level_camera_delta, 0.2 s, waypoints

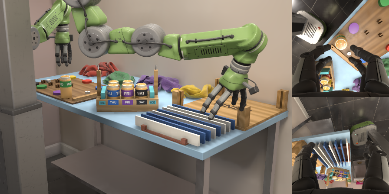R 253 376 1186, -21 94 28, -80 0 -60, 126, tips 18 -74 147, 18 74 147, -18 74 147, -18 -74 147. L -399 340 1831, 0 100 0, 2 0 100, 48, tips 18 32 146, 18 -32 147, -18 -32 147, -18 32 146. Base. Camera 532, 0 27 96, 100 0 0

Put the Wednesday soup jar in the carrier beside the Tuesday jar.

R499499503500500500500i500500500m500500500r500500500 L498510504500500500501t500500501i500500500m500500500r500500501 B500501500
